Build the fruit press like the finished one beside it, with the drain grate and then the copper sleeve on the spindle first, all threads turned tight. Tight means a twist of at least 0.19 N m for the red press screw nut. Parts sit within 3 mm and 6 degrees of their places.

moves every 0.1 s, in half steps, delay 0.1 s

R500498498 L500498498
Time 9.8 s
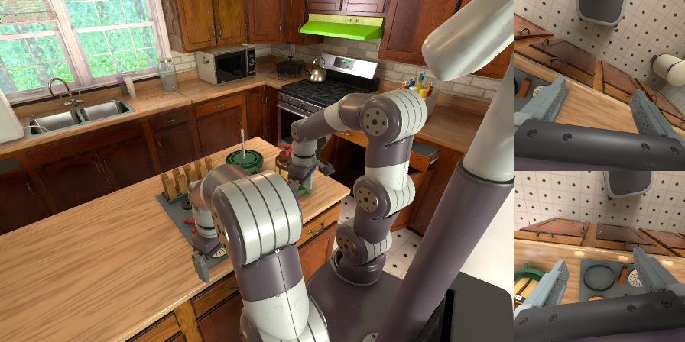C535 R536641419500600500443500418094e566550367 L475648359500600500444500417094e503554307

R492502492 L497498487
R480510481500498500500 L492500470500498500500
R457522462500502500500 L482500441500490500500
R431534442502512500500 L471498408500480500500
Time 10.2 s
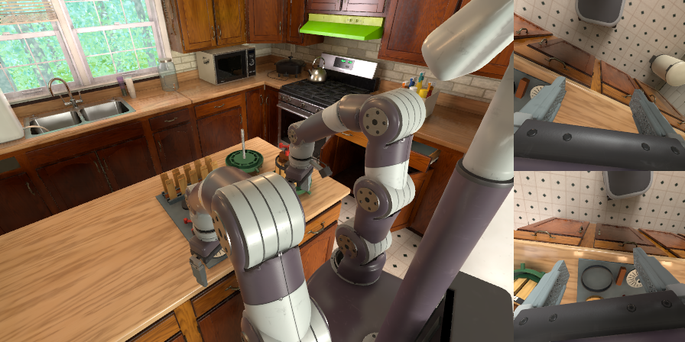C535 R533643417500600500443500418094e566550367 L474648356500600500445500416094e503553305

R412542427502508502500 L462496383500472500500
R405548422503492507500 L459496372500464500500
R400548423507474514500 L459498372498460502500
R398548424511460523500 L461498372498460502500
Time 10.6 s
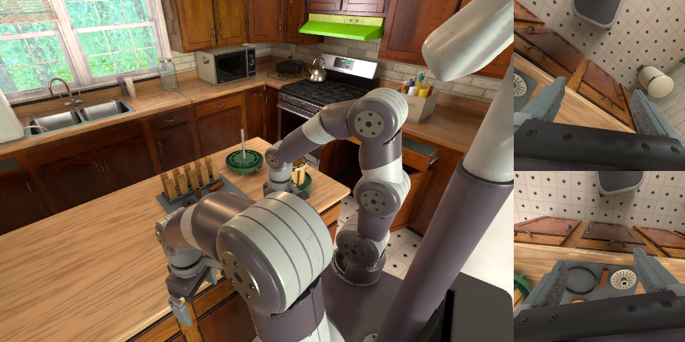C535 R515653403499600502443501418094e561551370 L466647332501600501465501406094e508551293

R398548424512454529500 L463498373498460502500
R396548422509456533462 L461496372498458502500
R395546419507458534500 L459496372496458501500
R395546419506462536500 L459496372496460501500
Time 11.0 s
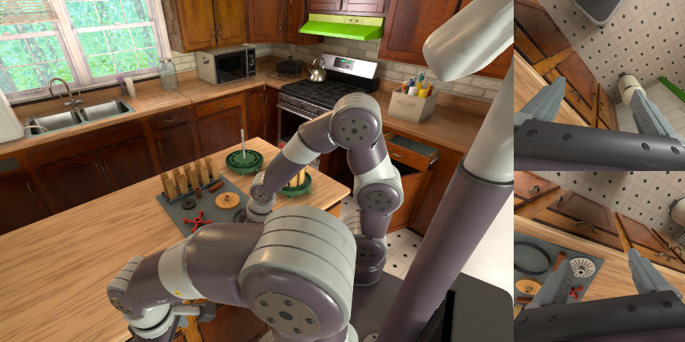C535 R493663387478597507471501404064e551554370 L458647305500600502494502400094e513551287

R393546419504466536500 L459498372496462501500
R395544417502470535500e414538481 L460498374496464501500
R396542416502474537500e411546474 L465498390496470499500
R395542409500476539500e411556468 L473496410496482499500
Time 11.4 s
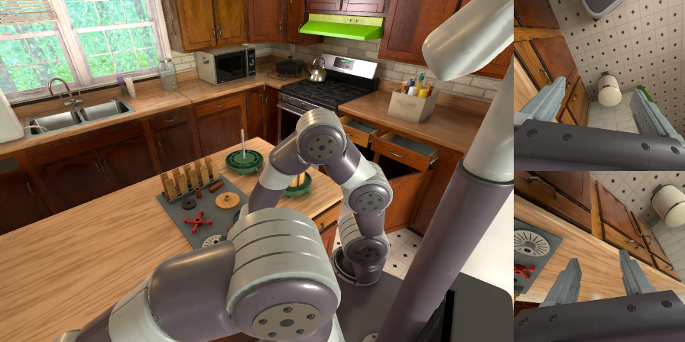C535 R471673371455589503494500400056e534560368 L449646279500600501520501402094e508551287

R398544414498476536500e414564465 L482496441498492502500
R400542416497478534500 L492496472
R412538427496482528500 L500498492
R427532439498486520500
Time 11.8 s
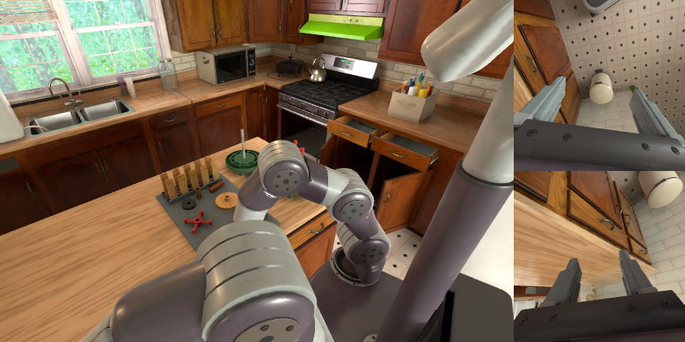C535 R449683353435576494509500400056e516573361 L446646268500600501526501404094e503551284

R450522458497490514500
R474510478
R492502492
hold
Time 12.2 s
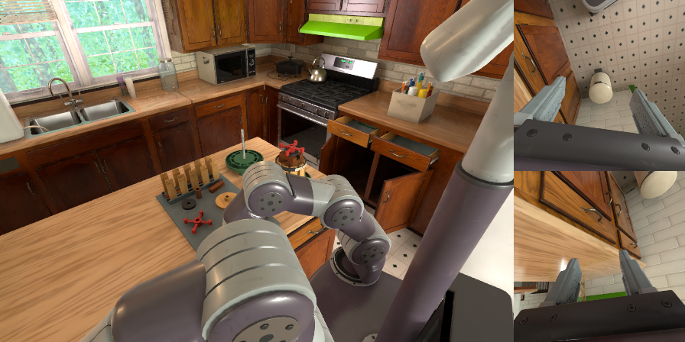C535 R440687345430571489515500401056e508582356 L446646268500600501526501403094e503551284

hold
hold
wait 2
R503496503 L504496501
hold
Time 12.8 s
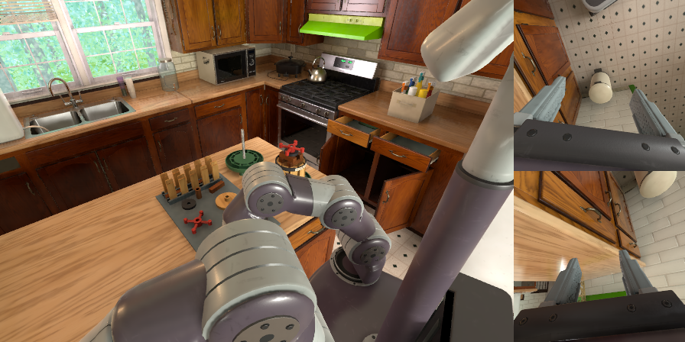C535 R440687345430571489515500401056e508583356 L446646268500600501526501403094e503551284

hold
L503498503
hold
hold
B501497500
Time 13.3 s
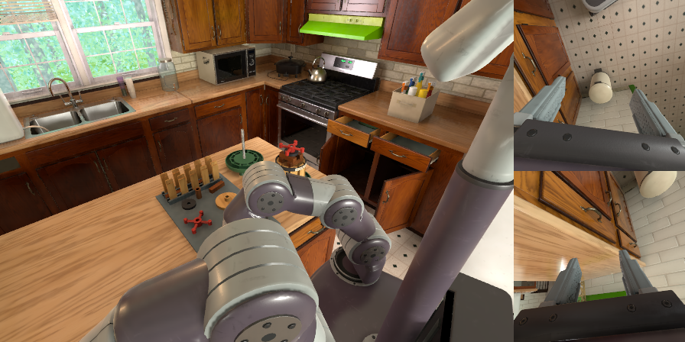C535 R440687346430571489515500401056e508582356 L446646268500600501526501403094e503551284

B503489499
B507478498
R507498508500500500500 B511468497
B514458497
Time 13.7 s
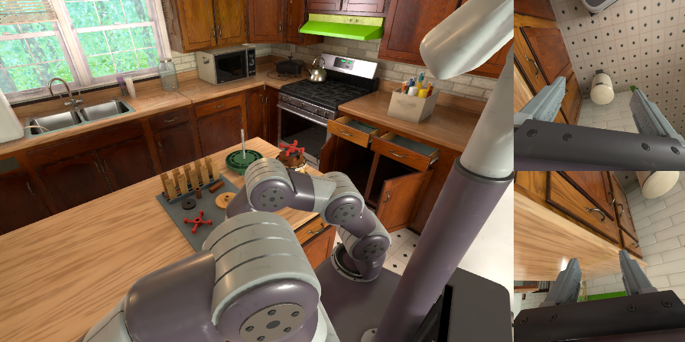C535 R442687351430571490515500401056e509582361 L448646274500600501526501403094e505551289

B516449496
B518443496
B520439495
B521436495
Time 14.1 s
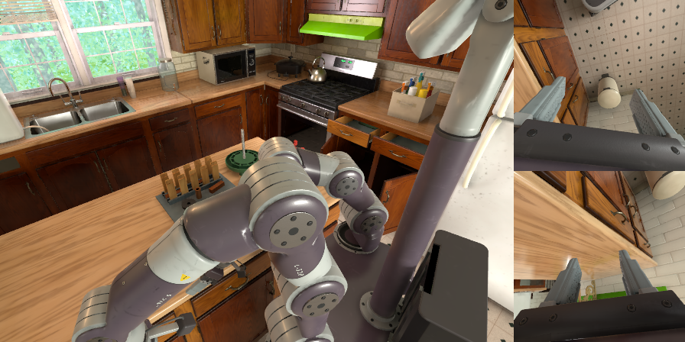C535 R449687376430571490513500401056e516582382 L454646298500600501525501403094e511551310

B521435495
B521436495
B520439495
B518445496
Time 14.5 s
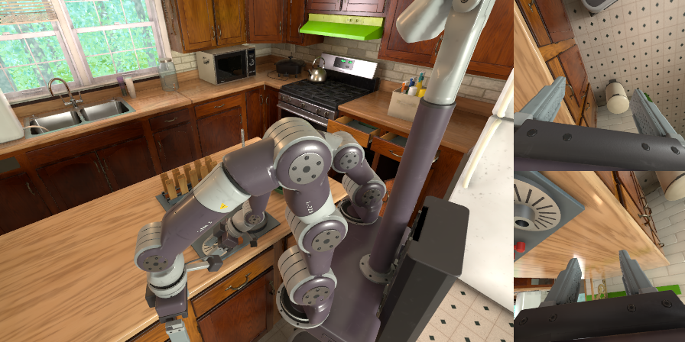C535 R458687405430571491512500401056e525582410 L462646328500600500523500403094e519551338

B515451496
B513459497
B510468498
B507479498
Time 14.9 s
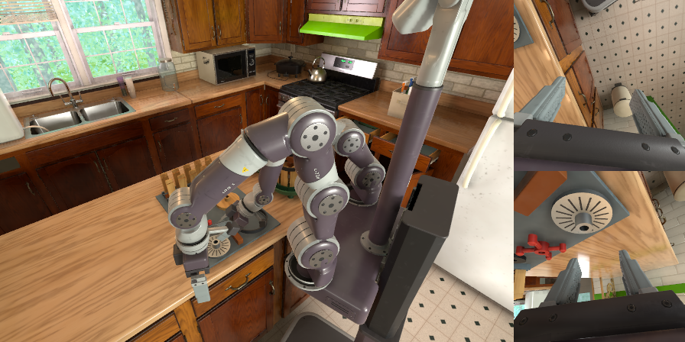C535 R465687426430571492511500401056e533582431 L468646349500600500522500403094e525551360

L499500494 B503490499
hold
hold
hold
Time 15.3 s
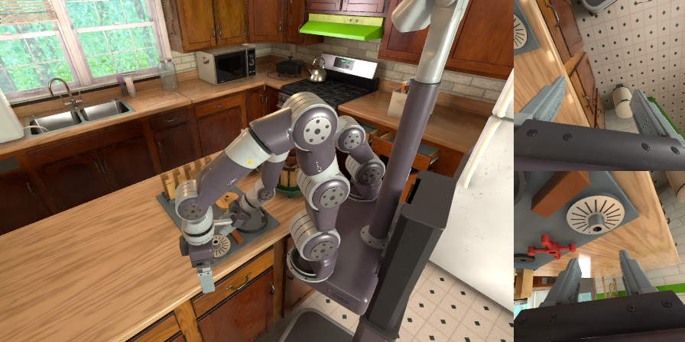C535 R467687430430571492511500401056e535582437 L469646352500600500522500402094e527551366

hold
hold
hold
R502498500
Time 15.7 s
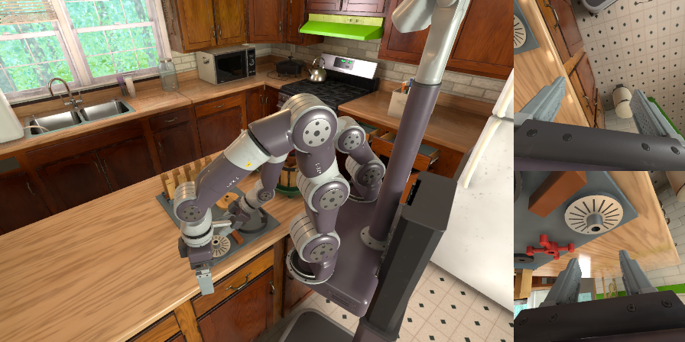C535 R467687429430571492511500401056e535582437 L469646352500600500522500402094e527551365

hold
hold
hold
R500510502
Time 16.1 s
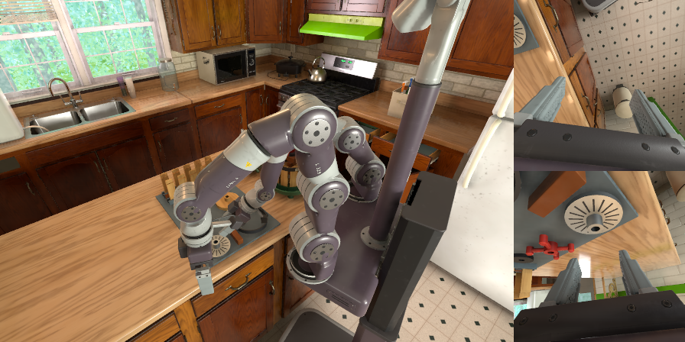C535 R466687429430571492511500401056e535582437 L469646352500600501522501402094e527551365

R496524501
R486544499
R480556498
R482548498500502498500
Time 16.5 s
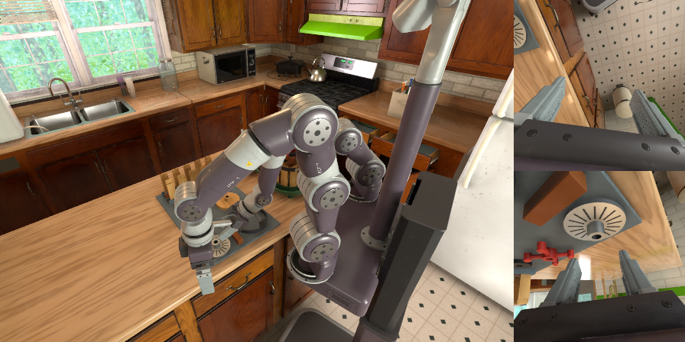C535 R464694429430571492511500401056e531587437 L469646352500600501522501402094e527551365

R488532499
R496514501
hold
R502498500
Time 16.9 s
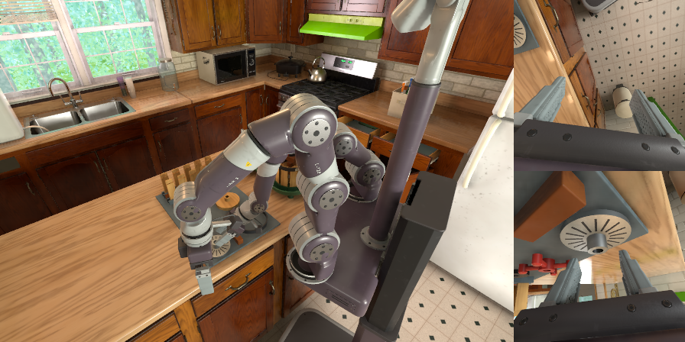C535 R461700429431572493510500400056e527594436 L469646352500600501522501402094e527551365

hold
hold
R500504500
R496512499498500502500
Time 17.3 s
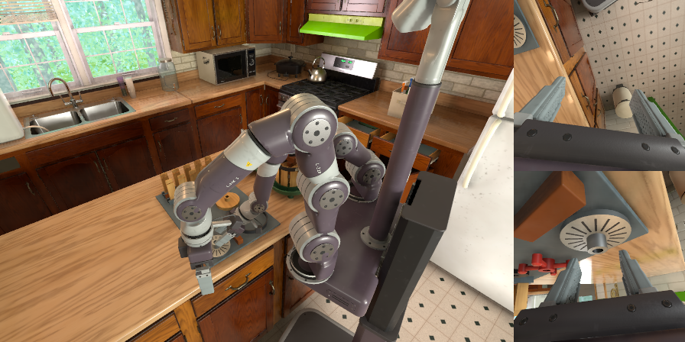C535 R461700429431572493510500400056e527594436 L469646352500600501522501402094e527551365

R492522500
R487530501
R490530500
R492522498
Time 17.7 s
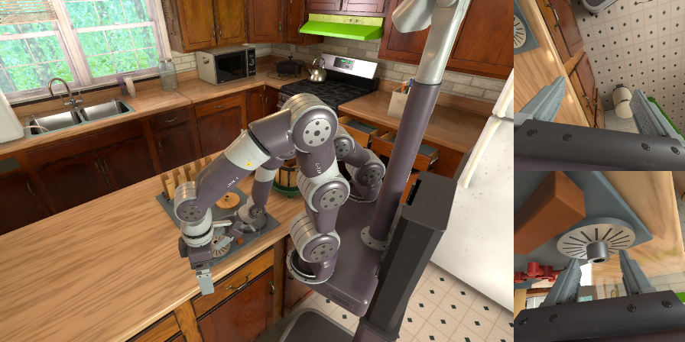C535 R458706429430571492510499400056e525599436 L469646352500600501522501402094e527551365

R496510499
R502502500500500500460
R504498501500500500460
R502498500500500500460
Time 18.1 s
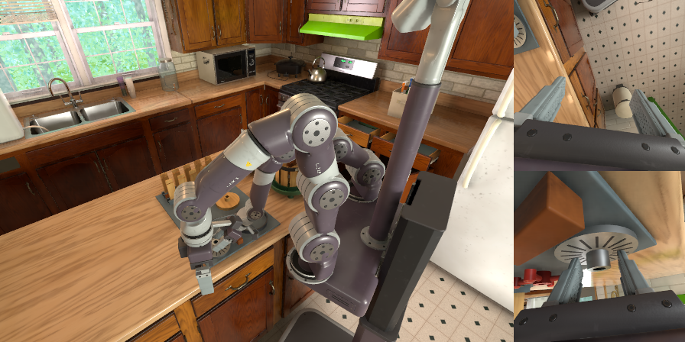C535 R457708428430571492510499400035e523602436 L469646352500600501522501402094e527551365

R502498500500500500490
R502498500500500500490
R502498500500500500490
R502496500
R502494500
R502488500
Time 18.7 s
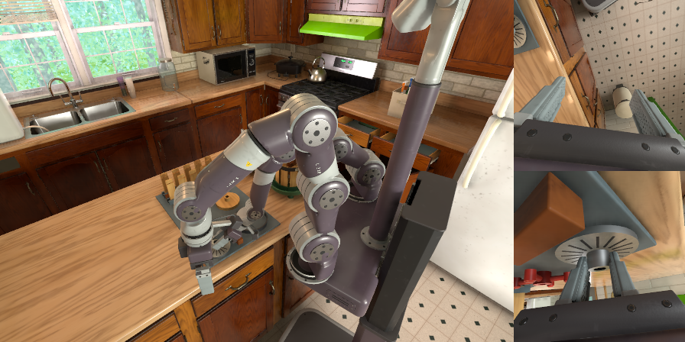C535 R458708428431572492510499400030e523602436 L469646352500600501522501402094e527551365

R502472500
R503456503502500502500
R505452515502502502500
R507454534500506500500
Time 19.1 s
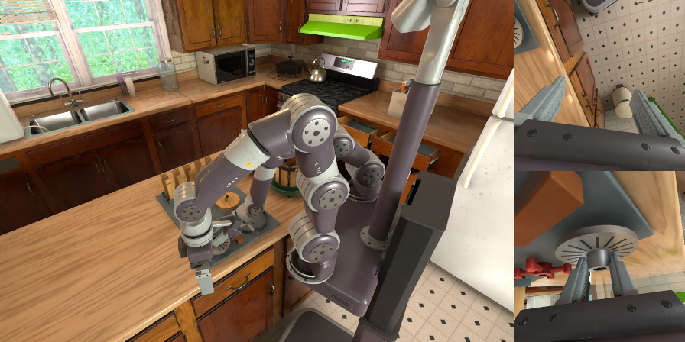C535 R458702429430571493510500400030e525598436 L469646352500600501522501402094e527551365

R510452568500514500500
R514446595500520500500
R518444615500524500500
R520446623502526500500
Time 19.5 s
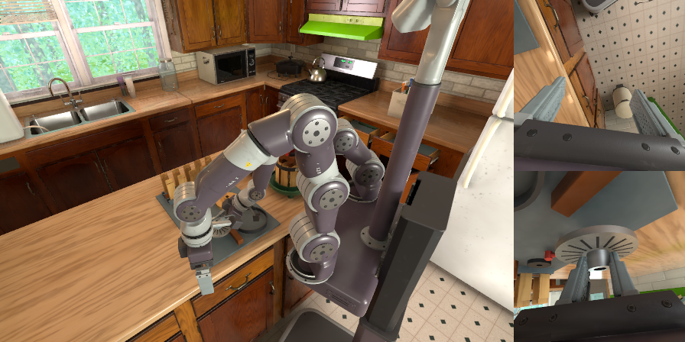C535 R460692444430571500499499400030e529589443 L469646352500600501522501402094e527551365

R521448628502528500500
R521448629500530500500
R521450629500530500500
R522450630502528500500
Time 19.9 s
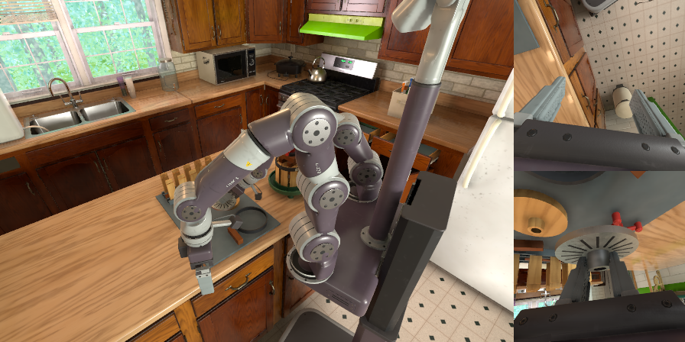C535 R463681471432572514479499402030e536581454 L469646352500600501522501402094e527551365

R522450630502528500500
R522450632502528500500
R522452630502528502500
R522452630502526502500
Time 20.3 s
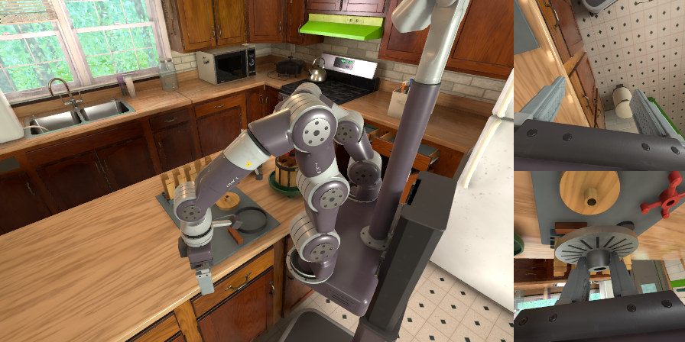C535 R467672498436572527461500408030e543576464 L469646352500600501522501402094e527551365

R524452630500526500500
R522452632500526500500
R524452632502524500500
R524454630502522500500
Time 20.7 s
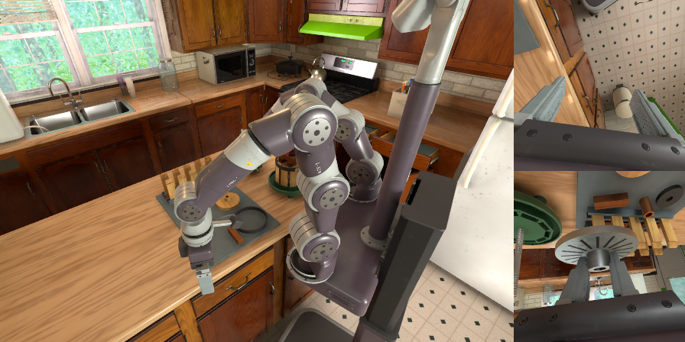C535 R471662524442572538445500417030e548574473 L469646352500600501522501402094e527551365

R526454633502522500500
R526454635502522502500
R526454633502522502500
R526456631502520500500
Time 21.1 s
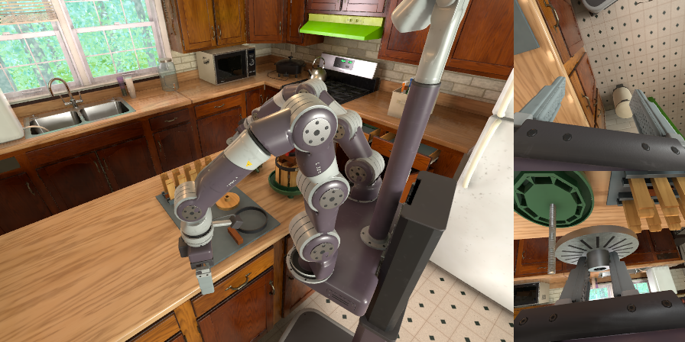C535 R475653551448571547433500426030e550577482 L469646352500600501522501402094e527551365

R525462620502518500500
R521468607502514500500
R517480582502512500500
R511494554502508502500
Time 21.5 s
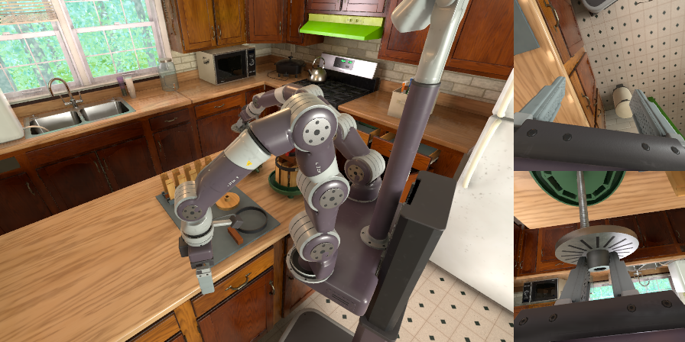C535 R480647576454572552425500434030e550586493 L469646352500600501522501402094e527551365

R505510526
R503520507
R502518498500502500500
R502506498
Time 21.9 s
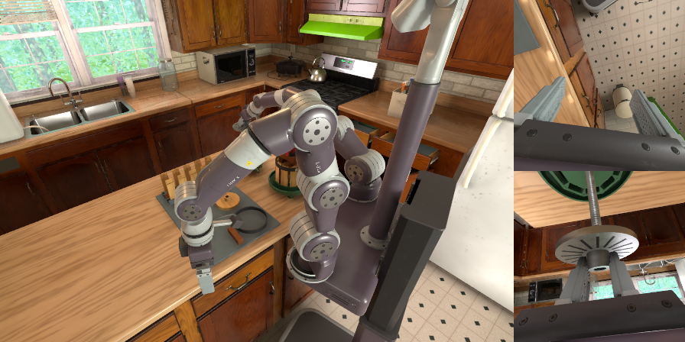C535 R480650581455571554423500436030e550592497 L469646352500600500522500402094e527551365

hold
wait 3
R503496497
hold
R503496497
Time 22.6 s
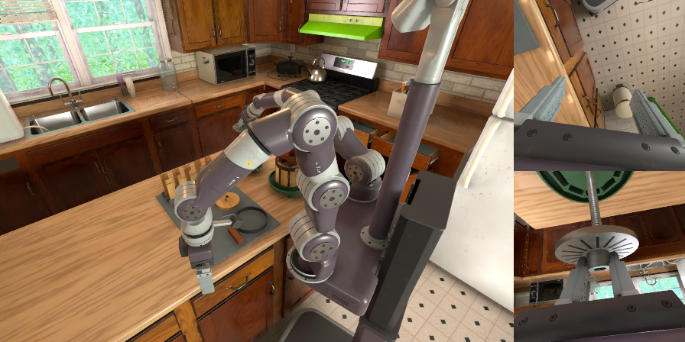C535 R480650581455571554422499437030e549592498 L469646352500600500522500402094e527551365

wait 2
R500496498
R498498498
R497500497
R497502495
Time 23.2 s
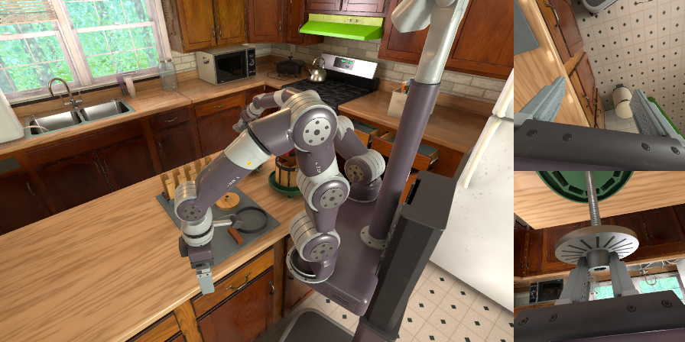C535 R480650581455571554422499437030e549592497 L469646352500600500522500402094e527551365

R499504496
R500508498
R500508498
R502510498
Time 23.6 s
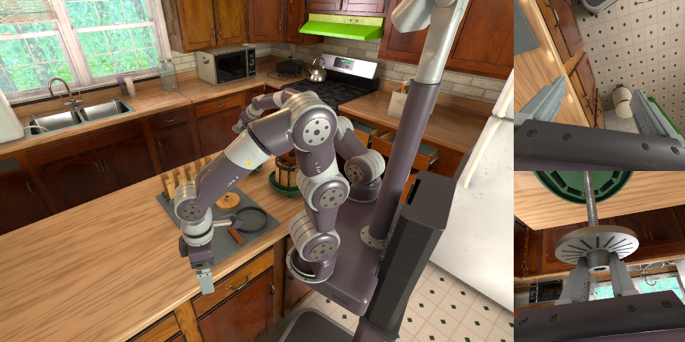C535 R479652580455571554422499437030e549593498 L469646352500600500522500402094e527551365

R503508497
R502506498
hold
R502500498
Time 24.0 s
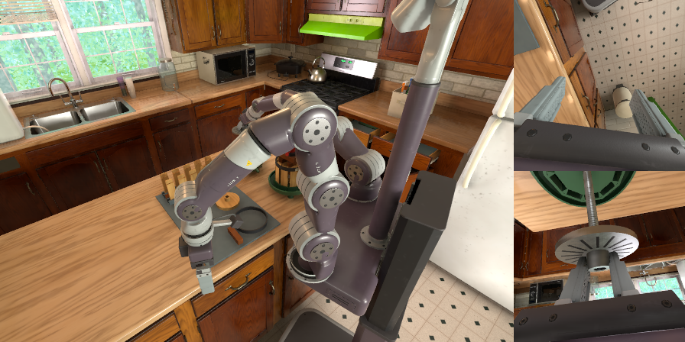C535 R479654580455571554422499437030e548594498 L469646352500600500522500402094e527551365

hold
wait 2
R503506497
R503520497
R502544498
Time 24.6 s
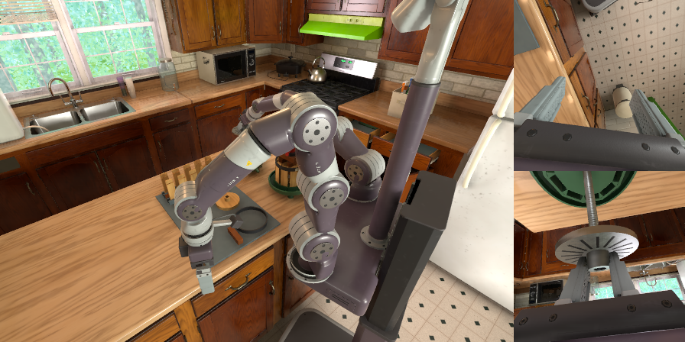C535 R479655580455571554422499437030e548594498 L469646352500600500522500402094e527551365

R502562498
R502572498
R502576498
R502576498
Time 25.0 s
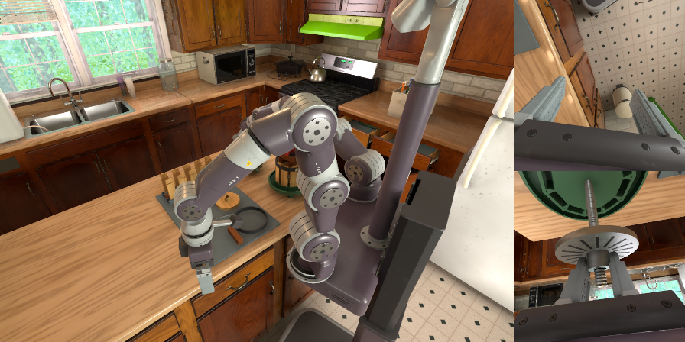C535 R479668580456571554422499437030e547600500 L469646352500600500522500402094e527551365

R503574497
R503576497
R503574497
R503564497
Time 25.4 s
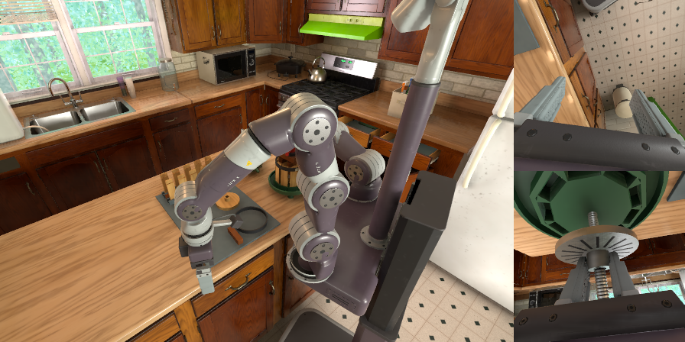C535 R479685580456571554422499437030e545610502 L469646352500600500522501402094e527551365

R502548498
R502530498
R503518497
R503506497
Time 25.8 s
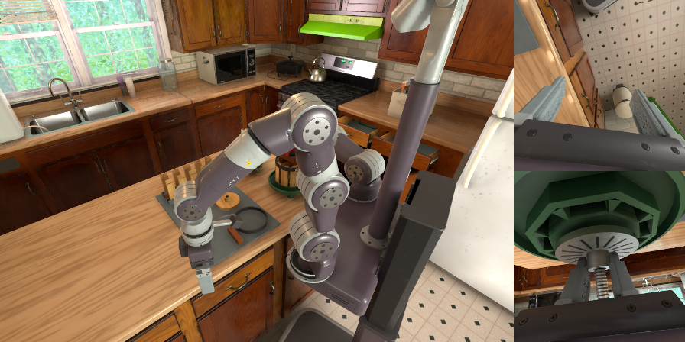C535 R479696580456571554422499437030e544619503 L469646352500600500522500402094e527551365

R502502498
R502498498
hold
hold
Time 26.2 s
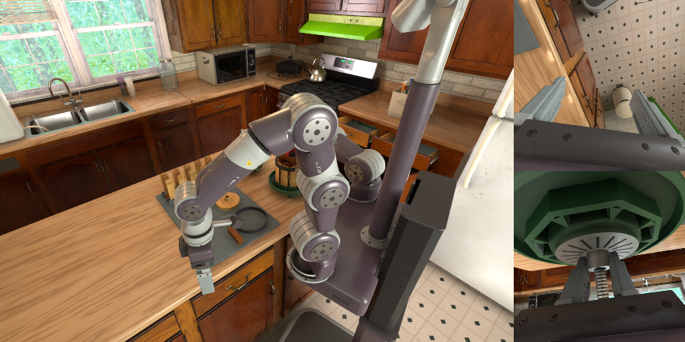C535 R479698580455571554422499437030e544620504 L469646352500600500522500402094e527551365

R502498498500500500521
hold
hold
hold
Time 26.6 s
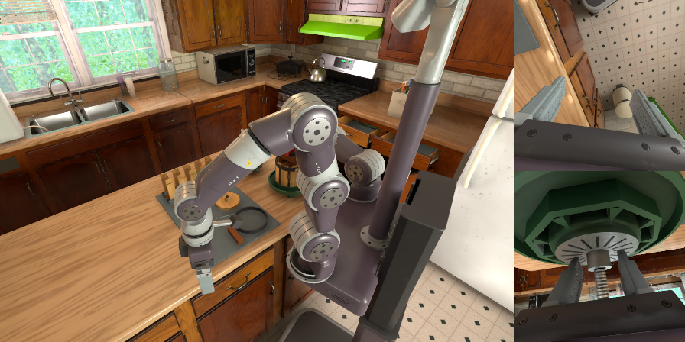C535 R480698580455571554422499437051e544620504 L469646352500600500522500402094e527551365

hold
R506494493
R511486486
R519474471
R518468455
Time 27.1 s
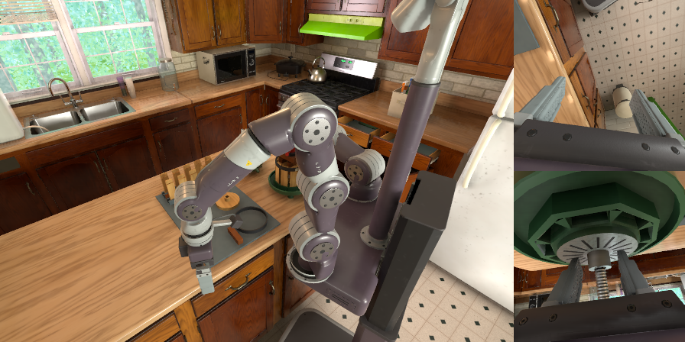C535 R480697579455571554422499437051e544617503 L469646352500600500522500402094e527551365

R494474435500494500500e502464464 Le496500499
R464488420500488498500e492488453 Le496500499
R439496405500480498500
R423498393500474498500
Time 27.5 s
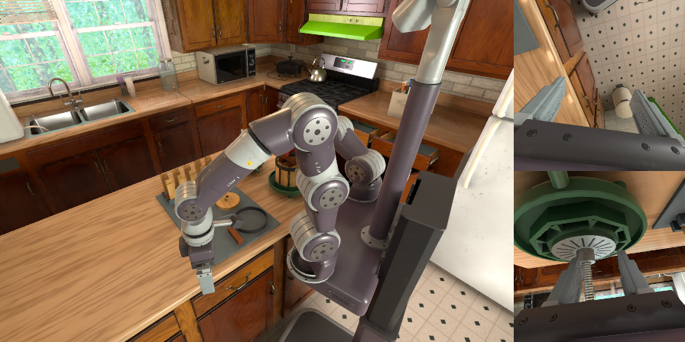C535 R479692567453571552425499433051e545609496 L470646352500600500522500402094e527551365

R419498386500472500500
R419500384500474500504
R421500384500476500500
R421498384500476502500
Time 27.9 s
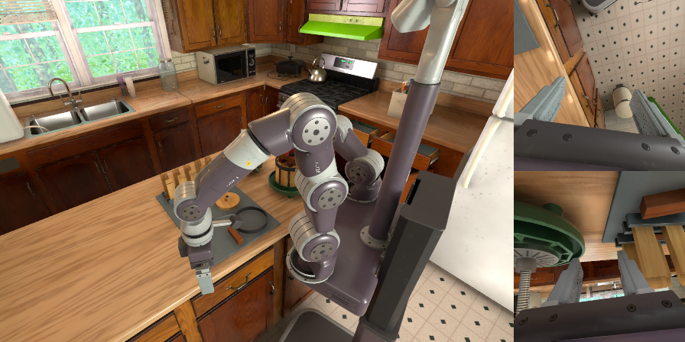C535 R462692544445572543439500421051e538608486 L469646352500600500522500402094e527551365

R421500386500476502500
R420504388500476500500
R423504393500476500500
R429508402500478502500
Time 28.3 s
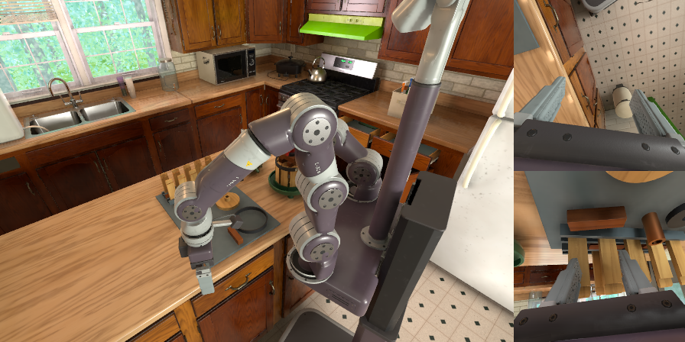C535 R445692521438571533453501412055e530609477 L469646352500600500522500402094e527551365

R445510424500484502500e458506476 Le498502500
R462514449500490502500e469514483
R477520474498496502500e481524494 Le500502500
R487524493
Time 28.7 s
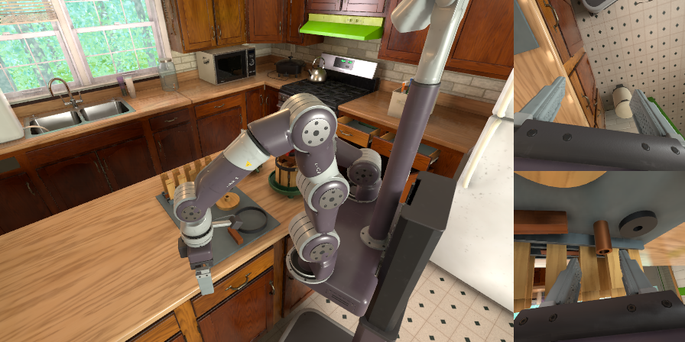C535 R432695505435571526464500407055e522611471 L469646352500600501522501402094e527551365

R496518501
hold
hold
R504498501
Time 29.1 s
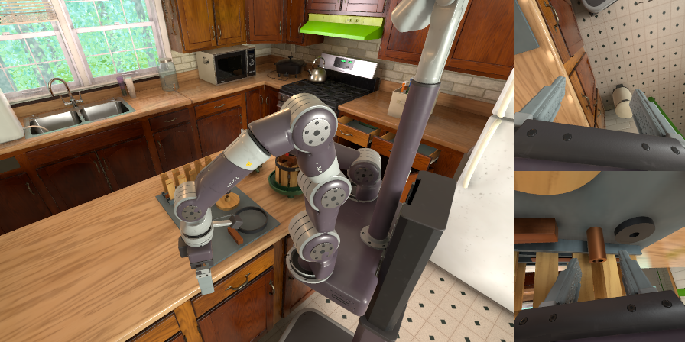C535 R430698504434571525464500407055e520615471 L469646352500600501522501402094e527551365

hold
hold
hold
hold
R500504500500500500500
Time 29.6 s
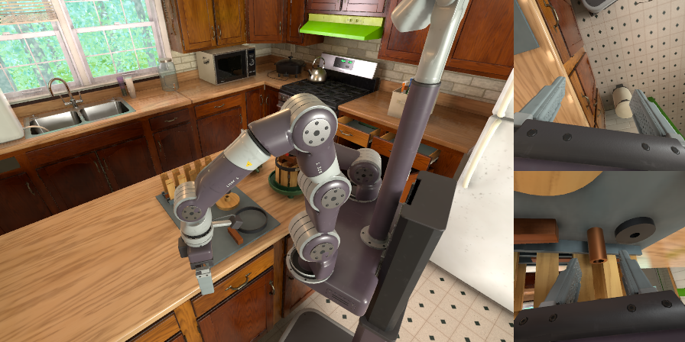C535 R430699505434571525464500407055e520615471 L469646352500600501522501402094e527551365

R498510502
R493522505
R488530508
R488530508500500502500
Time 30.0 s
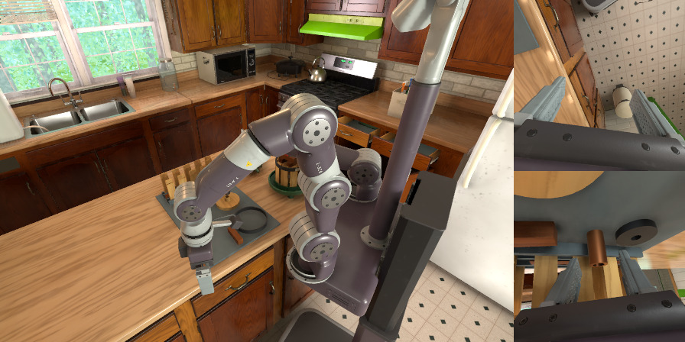C535 R429701505435571526464500407055e520619471 L469646352500600501522501402094e527551365

R490522506
R497512503
hold
R502498500
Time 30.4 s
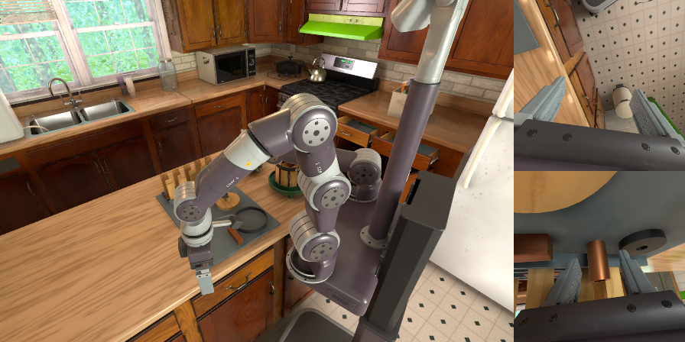C535 R426707506434571525464500407055e519627471 L469646352500600501522501402094e527551365

R502498500500500500460
R502498500500500500460
R504498501500500500465
R504498499
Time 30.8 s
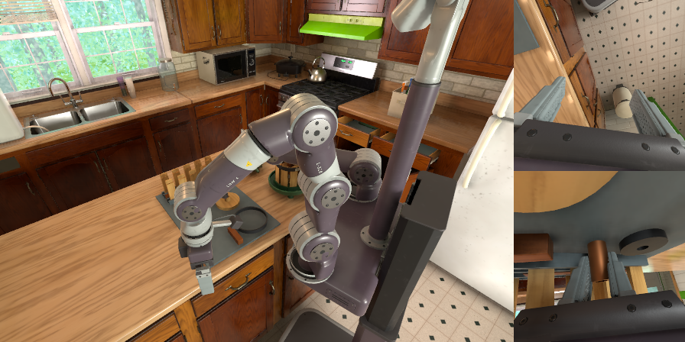C535 R426707506434571526464500407026e519628472 L469646352500600501522501402094e527551365

hold
R504496499
R507490497
R513476497
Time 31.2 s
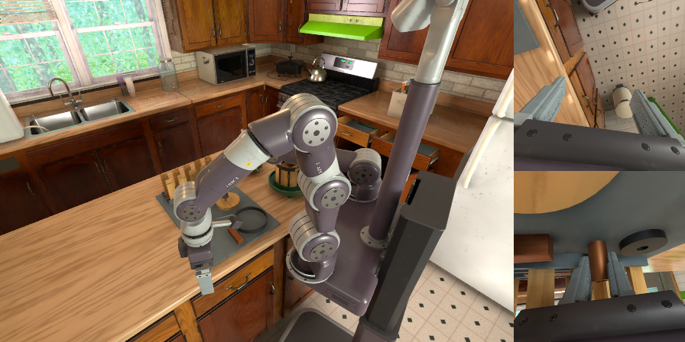C535 R426707506434571525464500407025e519627472 L469646352500600501522501402094e527551365

R517462496502500500500
R525454506
R533448519502504500500
R544438542500510500500
